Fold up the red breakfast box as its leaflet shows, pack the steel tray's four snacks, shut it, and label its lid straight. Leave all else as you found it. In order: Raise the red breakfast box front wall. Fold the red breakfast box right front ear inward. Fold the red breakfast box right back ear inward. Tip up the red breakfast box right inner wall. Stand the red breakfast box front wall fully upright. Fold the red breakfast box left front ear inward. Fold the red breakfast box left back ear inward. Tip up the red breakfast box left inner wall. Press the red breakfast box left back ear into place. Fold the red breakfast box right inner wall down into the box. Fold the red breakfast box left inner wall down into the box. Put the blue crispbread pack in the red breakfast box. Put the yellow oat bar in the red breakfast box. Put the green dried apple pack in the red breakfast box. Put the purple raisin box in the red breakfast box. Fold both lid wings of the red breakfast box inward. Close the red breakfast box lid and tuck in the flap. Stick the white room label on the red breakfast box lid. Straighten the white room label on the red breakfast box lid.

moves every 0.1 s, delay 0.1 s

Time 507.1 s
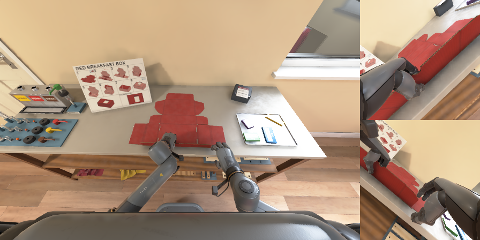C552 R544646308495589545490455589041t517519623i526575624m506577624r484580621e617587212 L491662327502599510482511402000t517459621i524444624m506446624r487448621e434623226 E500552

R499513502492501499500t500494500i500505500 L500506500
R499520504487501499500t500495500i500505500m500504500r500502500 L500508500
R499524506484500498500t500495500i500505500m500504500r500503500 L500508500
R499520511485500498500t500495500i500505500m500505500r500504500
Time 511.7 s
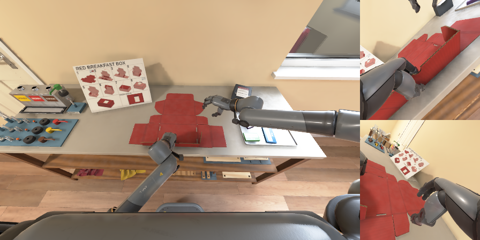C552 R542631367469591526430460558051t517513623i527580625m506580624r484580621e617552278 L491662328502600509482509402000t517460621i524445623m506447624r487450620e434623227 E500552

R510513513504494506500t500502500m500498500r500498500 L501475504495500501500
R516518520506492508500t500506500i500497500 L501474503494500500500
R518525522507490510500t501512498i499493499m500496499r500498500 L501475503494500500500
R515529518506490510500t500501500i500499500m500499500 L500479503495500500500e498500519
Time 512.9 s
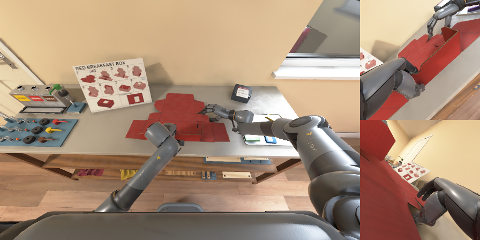C552 R544657379443577529432436536045t517516623i526577625m506578624r485578621e593577294 L491646329502600497482497402000t517460622i524446623m506448623r487450620e435623238 E500552

R483499503 L500501499
R490500501 L500507498502500500500
L500515498504500500500
R500499500t500501500 L499522497505500500500
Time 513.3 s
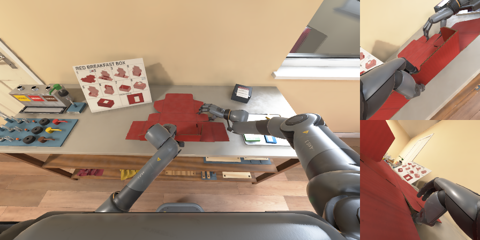C552 R539657380443577529432436536046t517515623i526577625m506578624r485578621e591577296 L491648329502600499482499402000t517460622i524446623m506448623r487450620e435623237 E500552

R500498500 L499526496506500500500
R499493499500501500500 L499528495507500500500
R497487498500502499500 L500526496507501500500
R491482498498502496500t500501501 L500520497
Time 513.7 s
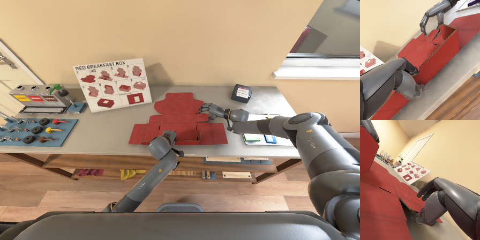C552 R538655380443577530432436536046t517515623i526577625m506578624r485578621e592575296 L491659328502600508482508402000t517461622i524446623m506448623r487451620e432623230 E500552

R483480499495503493500r500498500 L500514498
R476483501495503491500t501506500i500497500m500499500r501494500 L499509499
R472491501494503490500t501511499i500495500m500498500 L499509499499500500500t504473487m500510495r500501500
R470499502494504491500t502516497i499492499m500496499e494488508
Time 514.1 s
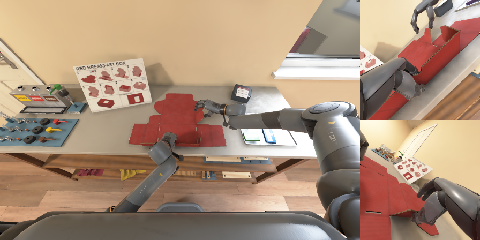C552 R531648380453584528428446543043t516517624i526576625m506577624r485574621e597565297 L491662328502599512481512402000t517461622i524446623m506448622r487452619e432623228 E500552

R471504502494504492500t500499500i500501500m500499500r500503500e492495506
R472509501495503492500
R474512501495503492500t500491501m500500501r500503500
R480515501495503493500i500501500
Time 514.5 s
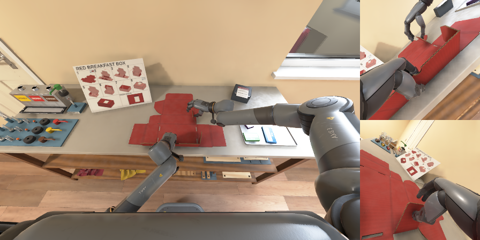C552 R519651380466591523424459550039t516520624i526575625m506576624r485575621e594563299 L491662328502599512481512403000t517461622i524446623m506448623r487451619e432623228 E500552

R484515502496503495500t501497500
R488513502498502497500
R491511501499501498500
R495507502t501501500
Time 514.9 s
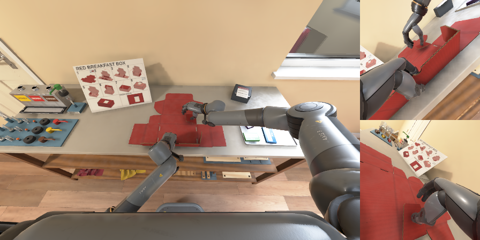C552 R513656379473594519423467555043t516516624i526575625m506575625r485575621e590569300 L491662328502599512481512403000t517461622i524446623m506448623r487451619e432623228 E500552

R499502502t501503500i500499500m500499500r500498500
R502492500499502499500t500505500i500498500
R504481497498504499500t501513498i499494499m500496499r500497500
R507472495498505498500t502525494i499487497m500492498
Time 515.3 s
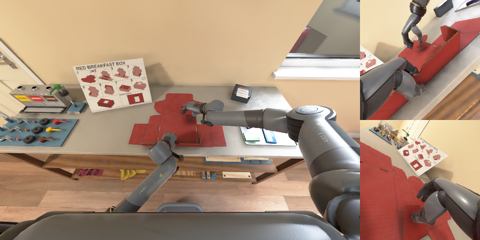C552 R512654379475595519424469557039t517519624i526574625m506574625r485574621e591571299 L491662328502599512481512403000t517461622i524446623m506448623r487451619e432623227 E500552

R510466491498507498500t503534489i498481495m500489497
R514462484498511497500t499494502i500503501m500501501
R517462478497515497500
R515469480498514498500t498477506
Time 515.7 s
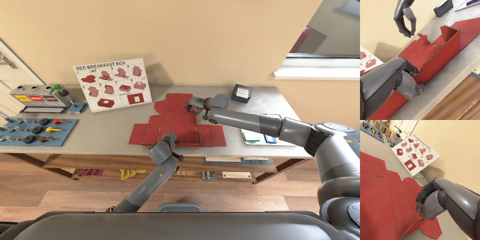C552 R518639373481596519432473568011t518538620i525564623m506568624r485572621e603576288 L491662328502599512481512403000t517461622i524446623m506448623r487451619e432623227 E500552

R509480486499510499500
R504491494
R500498499499501500500i500501500
R499501501 Li498522487m500509495r500501500
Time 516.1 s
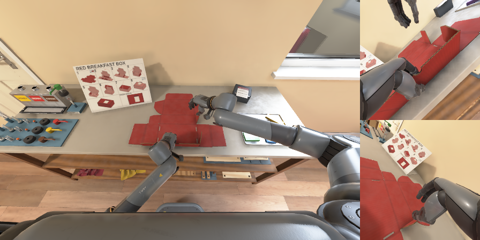C552 R522631368485597520440475576034t516522623i526571625m506572625r485572621e609578280 L491662328502599512481512403000t517461622i524446623m506448623r487451619e432623228 E500552

hold
hold
hold
R507502493501501500500t500499500i500501500m500501500r500501500 L499501500497500500500
R516503484502502501500t500497500i500503500m500503500r500503500 L500494501495500500500
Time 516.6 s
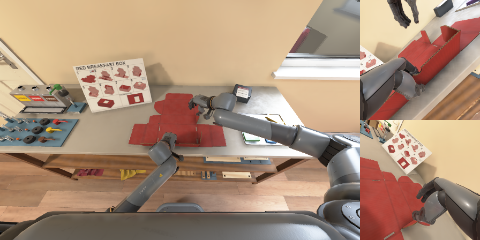C552 R522631367485597520440475576034t516521623i526572625m506572625r485572621e609578280 L491662328502599512481512402000t517461622i524446623m506448623r487451620e432623227 E500552

R527505472503504502500m500503500 L500484502495500501500
R533505463504505503500 L501476502495500500500
R537506458505505504500t500497500i500503500m500503500r500503500 L501478501495500500500
R537506458505506504500i500502500 L500483501
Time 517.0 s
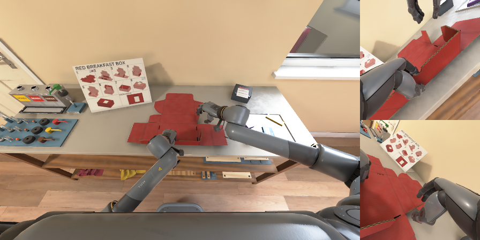C552 R532633356483596524445471578040t516519623i526575625m506575625r485575621e618579264 L491656328502600505482505402000t517461622i524446623m506448623r487451620e433623230 E500552

R537508458506506503500t500496500i500504500m500504500r500504500 L500491501498500500500
R535509460507506504500t500498500i500502500m500502500r500502500
R530513463509508505500t500495500i500505500m500505500r500505500
R524517469511510506500t501498500i500502500m500502500r500502500
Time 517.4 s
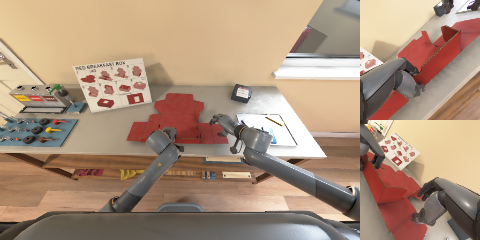C552 R548635339480592535454460579046t516515623i526578625m506578625r485579621e623582236 L491652328502600502482502402000t517461622i524446623m506448623r487451620e434623233 E500552

R520521475513511506500t501494500i500505500m500505500r500505500
R516525480514510505500t500498500i500501500m500502500r500501500 L499500500
R511531487512508504500t500496500i500504500m500504500r500504500
R506535494509505504500
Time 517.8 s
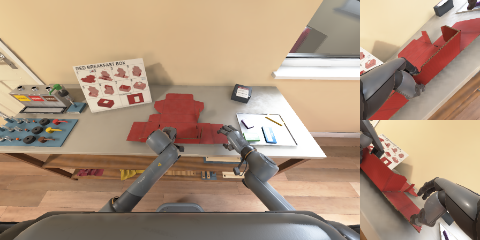C552 R557644328479580556471441575055t517511624i527582625m506583625r484583621e602601204 L491652328502600502482502402000t517461622i524446623m506448623r487451620e434623233 E500552

R503529504506503503500
R502520512504501502500
R501510518
R501504520
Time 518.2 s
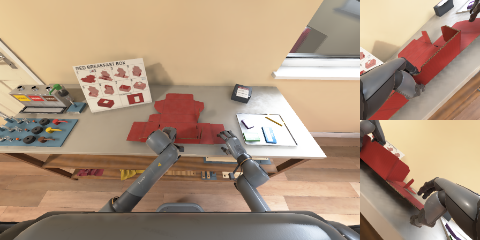C552 R558655331478575563476433570059t517509624i527585625m506585625r484585621e583611200 L491652328502600502482502402000t517461622i524446623m506448623r487451620e434623233 E500552

R500501520
R500500517
R500500510
hold
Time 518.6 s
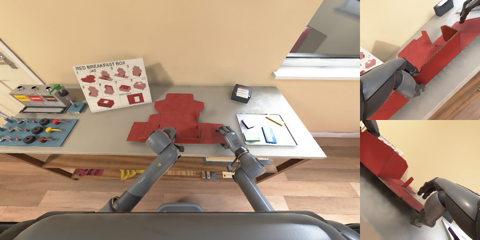C552 R558655339478575563476433570060t517509624i527585625m506585625r484585621e584614208 L491652328502600502482502402000t517461622i524446623m506448623r487451620e434623233 E500552

hold
R500499500
Lt503473487m500508496
hold
R501499500
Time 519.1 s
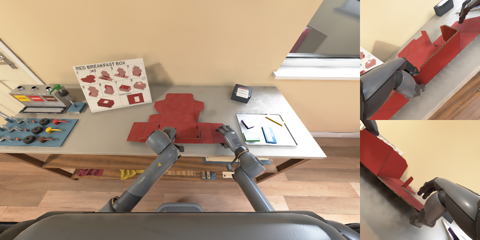C552 R558655339478575563476433571060t517509623i527585625m506585625r484585621e585614208 L491652328502600502482502402000t517461622i524446623m506448623r487451620e434623233 E500552

R501499499t500499500
hold
hold
hold
L500508499502501500500
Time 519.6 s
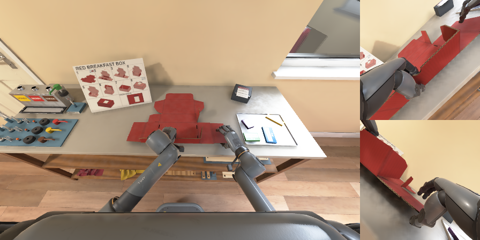C552 R559655339478575563476433571061t517508624i527585625m506585625r484585621e585614208 L491652328502600502482502402000t517461622i524446623m506448623r487451620e434623233 E500552

R500498500501500500500t500501500 L500516498504501500500
R500489500503500500500 L499522497505500500500
R499479500504499501500 L499524497506500500500
R493470502502497501500 L500520497e495499492
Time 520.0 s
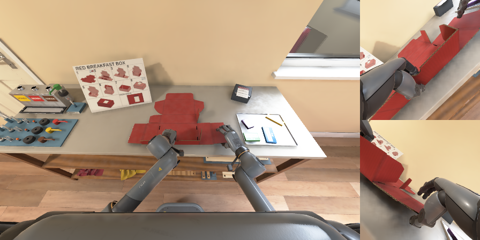C552 R559653339478573564476432569061t517508623i527585625m506585625r484585621e584614208 L491658328502600507481507402000t517461622i524446623m506448623r487451620e433623229 E500552

R486465504500495500500 L500514498501500500500
R478463506497494499500 L500509499
R473467507494493498500
R468471509491493496500
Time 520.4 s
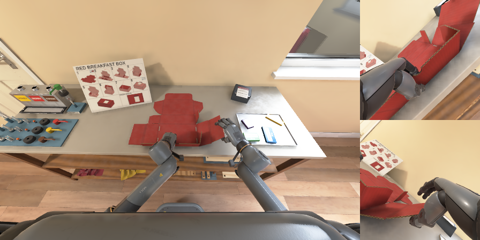C552 R553639341474573563472432567061t517508623i527585625m506585625r484585621e595610211 L491662328502599512482512402000t517461622i524446623m506448623r487451620e432623228 E500552

R464476509489495495500t500502500i500499500m500499500r500498500
R462479509487497494500r500499500
R464481509487497494500r500498500 L499508499t502479491i499517491m500506497
R477483507491497495500t501507500i500497500m500498499 L499505499t501493497i500506497m500502499r500501500
